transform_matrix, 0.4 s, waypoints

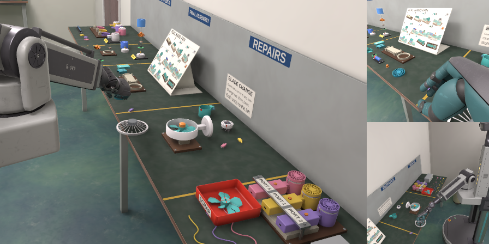R 537 396 113, 2 64 -77, 99 8 9, 13, tips 15 33 122, 24 61 123, 6 61 123, -9 32 79, -18 32 70. Base. Camera -156 -884 712, 58 69 -44, 78 -62 7
matrix: -0.124 0.992 0.018 0.537 0.767 0.084 0.636 0.396 0.629 0.093 -0.772 0.113; gripper: 0.013; thumb: 0.015 0.033 0.122; index: 0.024 0.061 0.123; middle: 0.006 0.061 0.123; ring: -0.009 0.032 0.079; little: -0.018 0.032 0.070
base: 0.000 0.000 0.000

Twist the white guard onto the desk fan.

matrix: -0.548 0.836 -0.017 0.555 0.826 0.544 0.146 0.317 0.132 0.066 -0.989 0.099; ring: -0.009 0.032 0.077; little: -0.018 0.032 0.071
